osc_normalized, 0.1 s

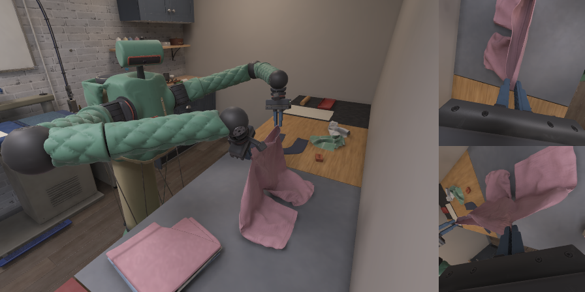R 749 -151 301, 0 58 -82, 0 -82 -58, 3. L 743 207 302, 17 -17 -97, -98 0 -17, 11. Base. Camera 1043 -835 709, -46 76 -45, 85 52 0

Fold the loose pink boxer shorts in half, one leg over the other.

[-0.072, 0.001, -0.071, 0.000, 0.000, 0.000, 1.00, -0.075, 0.001, -0.072, 0.004, 0.021, 0.001, 0.90, 0.000, 0.000, 0.000]
